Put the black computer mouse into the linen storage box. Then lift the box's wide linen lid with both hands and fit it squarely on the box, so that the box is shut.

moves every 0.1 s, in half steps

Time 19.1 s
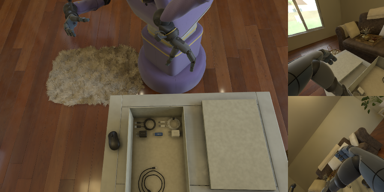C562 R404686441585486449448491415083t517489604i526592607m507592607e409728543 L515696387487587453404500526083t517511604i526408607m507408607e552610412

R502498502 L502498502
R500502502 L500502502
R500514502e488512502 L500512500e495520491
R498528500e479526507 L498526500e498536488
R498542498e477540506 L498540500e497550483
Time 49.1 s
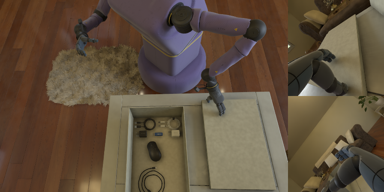C562 R403722441585487449447491415083t517489604i526592607m507592607e394766548 L565792384500600498440502580083t519496605i526393601m507393601e596692426

Li500481488m500481488
Li500487491m500487491
Li500490493m500490493
Li500493494m500493494
L502514510i500494494m500494494
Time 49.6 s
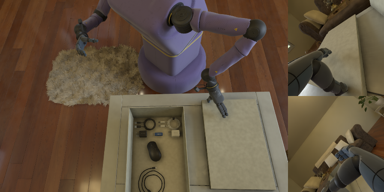C562 R403722441585486449447491415083t517489604i526592607m507592607e394766548 L565792384500600498440502580083t517495606i526374589m507374589e596692426

Li500495495m500495495
hold
hold
hold
L502486504500500498500
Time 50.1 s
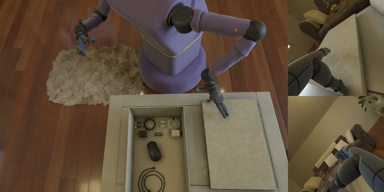C562 R403722441585487449447491415083t517489604i526592607m507592607e394766548 L565792384501600499440501580083t516499606i526370584m507370584e596692425

L506472502
L518464488500502500500
L533464473506502504500
L553470451512502508500
L567480431514504510500
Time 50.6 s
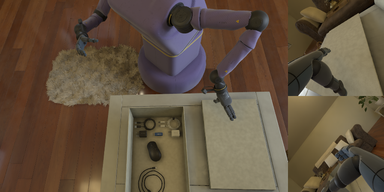C562 R404722441585487449447491415083t517489604i526592607m507592607e394766548 L574785376497600506441494581083t513503605i526370584m507370584e597685431

L575486421514504512500
L575490421516504512500e479482456
L569494429514504510500e477492450
L559500439512502510500e477506448
L547510451508502508500e485524458
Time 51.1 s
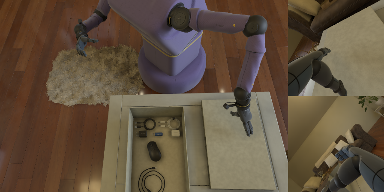C562 R404722441585487449447491415083t517489604i526592607m507592607e394766548 L590784359488598518445478581083t513503605i526370584m507370584e592681421

L533522465506502506500
L520532480
L508534494502500500500
L502526500
L500518502
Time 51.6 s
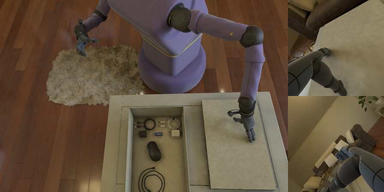C562 R404722441585487449447491415083t517489604i526592607m507592607e394766548 L595793353485597522446474580083t513503605i526370584m507370584e589688414

L500510504
L500506504
Li500501502m500501502
hold
Li500502503m500502503
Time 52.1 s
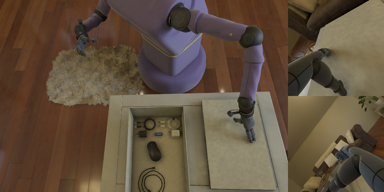C562 R403722441585487449447491415083t517489604i526592607m507592607e394766548 L595793353486597520446476581083t513503605i526370584m507370584e589688413

L498508506i500503503m500503503
L498516506i500503503m500503503
L496518510i500501501m500501501
L492516518i500503503m500503503
L487514528508498504500i500504504m500504504
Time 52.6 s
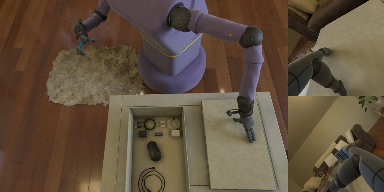C562 R403723441585487449447491415083t517489604i526592607m507592607e394766548 L595794354487597518446478581083t513503605i526368582m507368582e589688413

L483512540508496504500i500506506m500506506
L481512550508494504500i500509510m500509510
L479514552i500512514m500512514
L479514552508496504500i500510512m500510512
L477516552508496504500i500509511m500509511
